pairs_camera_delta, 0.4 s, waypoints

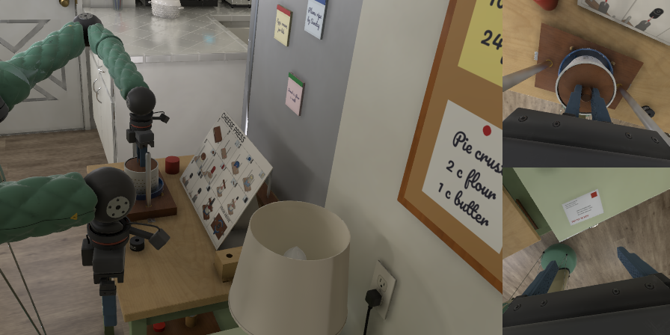R -245 224 930, -9 87 48, 17 49 -85, 110. L -353 -21 1699, -9 87 48, 46 46 -75, 19. Base. Camera 968, 9 -87 -48

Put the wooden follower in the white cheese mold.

R: position x=+0 y=+0 z=+0 | L: position x=-2 y=+13 z=+7 rotation rx=+0.0 ry=+0.0 rz=-0.1 grip=-19 | base forward=+0 left=+0 turn_left=+0.0
